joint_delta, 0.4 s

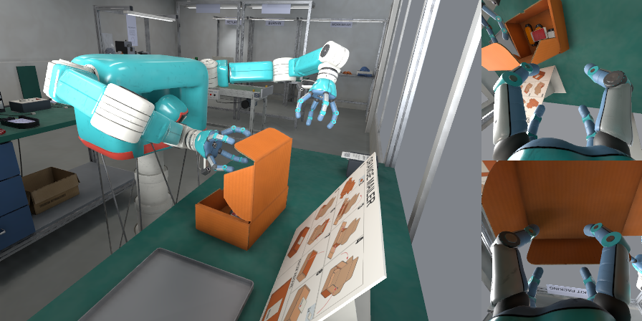R joints 86 30 -103 130 -10 -114 71, 459 -69 218, 100 8 -2, -4 70 72, 93, tips 0 -51 123, 51 0 123, 0 55 122, -55 0 122. L joints 84 55 -58 75 112 -86 -14, 553 201 274, 2 -47 -88, -59 71 -39, 89, tips 0 52 123, 51 0 123, 0 -51 123, -51 0 123. Torso joints 409. Base. Camera 857 -648 475, -52 77 -37, 82 57 5

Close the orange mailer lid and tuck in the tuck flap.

R534750720612892759410498t500500500i502500500m500496501r503500501 L499500499501499501500501t500500500i501500500m500499500r499500500 T501
